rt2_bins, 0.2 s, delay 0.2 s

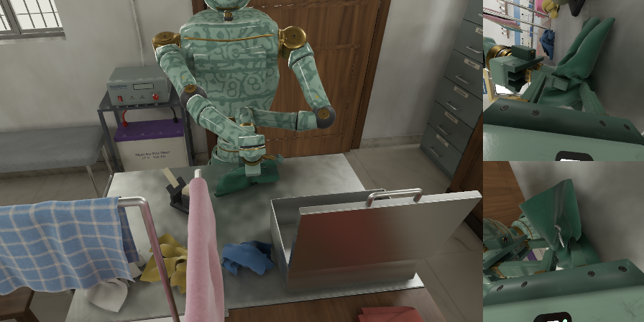R 464 63 56, -53 2 -85, 85 2 -53, 24. L 432 55 70, 94 0 -35, -35 0 -94, 66. Base. Camera 1381 25 769, -81 0 -59, 3 100 -3

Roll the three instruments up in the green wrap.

0 128 128 128 128 128 128 221 128 127 128 128 128 128 103 128 128 128
